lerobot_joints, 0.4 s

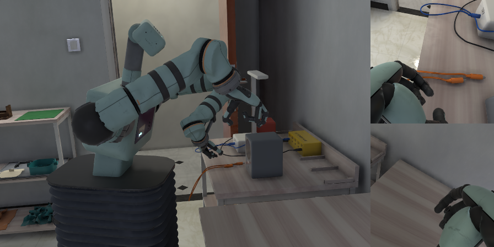R joints 76 97 -32 102 136 -95 58, 508 -334 330, -14 24 -96, 98 14 -10, 37, tips 13 5 95, 13 74 96, 5 37 62. L joints 112 30 -102 129 130 -123 -41, 378 116 78, 73 20 -65, 59 -66 47, 12, tips 14 -22 91, 15 -56 92, 5 -37 63. Torso joints 151. Base. Camera 569 -1200 574, -23 94 -26, 97 22 -6
{"right_j1.pos": 76.4, "right_j2.pos": 97.1, "right_j3.pos": -32.0, "right_j4.pos": 101.8, "right_j5.pos": 135.7, "right_j6.pos": -94.8, "right_j7.pos": 57.9, "right_grip.pos": 46, "right_thumb_x.pos": 12.7, "right_thumb_y.pos": 5.3, "right_thumb_z.pos": 95.2, "right_index_x.pos": 12.6, "right_index_y.pos": 73.7, "right_index_z.pos": 96.1, "right_middle_x.pos": 4.7, "right_middle_y.pos": 36.5, "right_middle_z.pos": 62.3, "left_j1.pos": 112.1, "left_j2.pos": 30.4, "left_j3.pos": -101.6, "left_j4.pos": 128.5, "left_j5.pos": 129.7, "left_j6.pos": -123.2, "left_j7.pos": -40.8, "left_grip.pos": 14, "left_thumb_x.pos": 14.3, "left_thumb_y.pos": -22.3, "left_thumb_z.pos": 90.8, "left_index_x.pos": 14.6, "left_index_y.pos": -56.4, "left_index_z.pos": 91.7, "left_middle_x.pos": 5.2, "left_middle_y.pos": -36.5, "left_middle_z.pos": 62.6, "t1.pos": 151.2, "forward.pos": 0.0, "left.pos": 0.0, "turn_left.pos": 0.0}

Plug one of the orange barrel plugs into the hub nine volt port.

{"right_j1.pos": 76.2, "right_j2.pos": 97.1, "right_j3.pos": -32.1, "right_j4.pos": 101.8, "right_j5.pos": 135.6, "right_j6.pos": -94.7, "right_j7.pos": 57.8, "right_grip.pos": 46, "right_thumb_x.pos": 12.8, "right_thumb_y.pos": 5.2, "right_thumb_z.pos": 95.1, "right_index_x.pos": 12.6, "right_index_y.pos": 73.7, "right_index_z.pos": 96.0, "right_middle_x.pos": 5.0, "right_middle_y.pos": 36.6, "right_middle_z.pos": 62.7, "left_j1.pos": 115.5, "left_j2.pos": 31.3, "left_j3.pos": -110.4, "left_j4.pos": 131.8, "left_j5.pos": 131.4, "left_j6.pos": -130.1, "left_j7.pos": -46.2, "left_grip.pos": 14, "left_thumb_x.pos": 13.9, "left_thumb_y.pos": -22.8, "left_thumb_z.pos": 90.1, "left_index_x.pos": 14.7, "left_index_y.pos": -56.9, "left_index_z.pos": 91.5, "left_middle_x.pos": 4.4, "left_middle_y.pos": -36.6, "left_middle_z.pos": 62.2, "t1.pos": 151.8, "forward.pos": 0.0, "left.pos": 0.0, "turn_left.pos": 0.0}
